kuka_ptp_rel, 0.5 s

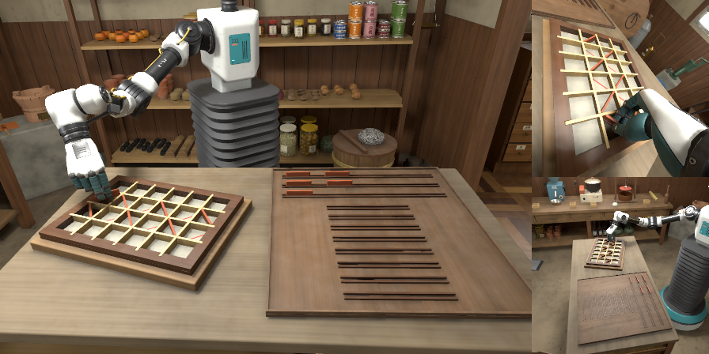R joints 45 51 63 55 -81 -18, 530 -598 55, -4 8 -100, 100 -1 -4, 0, tips 15 39 125, 22 55 125, 5 54 124, -9 38 59, -21 38 55. Torso joints 305. Base. Camera 1408 -604 531, -77 40 -50, 48 88 -3

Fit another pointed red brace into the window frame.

PTP_REL {A1 -2.82, A2 -0.59, A3 3.04, A4 -2.57, A5 1.43, A6 1.14}
GRIP(0.0)
